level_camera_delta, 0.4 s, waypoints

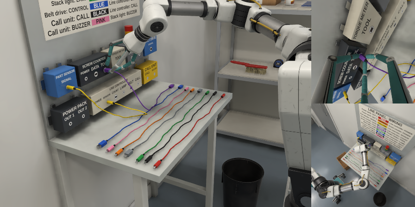R -195 374 1199, -65 69 34, 53 72 -45, 22, tips 0 -21 199, 14 9 200, -9 13 198. Base. Camera 584, -2 41 91, 100 4 0

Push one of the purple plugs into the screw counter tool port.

R511501494501500501481t500509497i489493496m505489498 B500500500
